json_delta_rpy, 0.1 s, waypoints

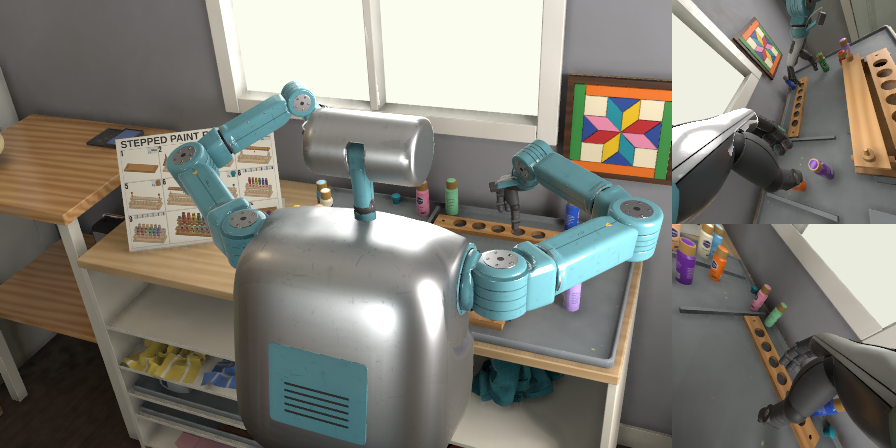R 614 -140 130, -1 0 -100, 87 50 -1, 69, tips 15 5 125, 24 89 126, 7 88 125. L 543 220 241, -1 0 -100, -64 77 0, 33, tips 15 -23 125, 24 -71 125, 7 -71 125. Base. Camera -887 -479 1082, 75 40 -53, 41 -91 -10

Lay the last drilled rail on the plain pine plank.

{"right": {"position": {"x": 59.0, "y": 13.6, "z": -24.7}, "rotation": {"roll": -0.3, "pitch": -0.5, "yaw": -13.5}, "thumb": {"thumb_x": 0.1, "thumb_y": -0.1, "thumb_z": 0.0}, "index": {"index_x": 0.0, "index_y": 0.2, "index_z": 0.0}, "middle": {"middle_x": -0.1, "middle_y": -0.9, "middle_z": -0.3}}, "left": {"position": {"x": -0.2, "y": 0.0, "z": -0.3}, "rotation": {"roll": 0.1, "pitch": -0.1, "yaw": -0.6}, "thumb": {"thumb_x": 0.2, "thumb_y": -0.3, "thumb_z": 0.0}, "index": {"index_x": 0.0, "index_y": -0.1, "index_z": 0.0}, "middle": {"middle_x": 0.0, "middle_y": -0.1, "middle_z": 0.0}}, "base": {"forward": 0.0, "left": -0.8, "turn_left": 0.0}}
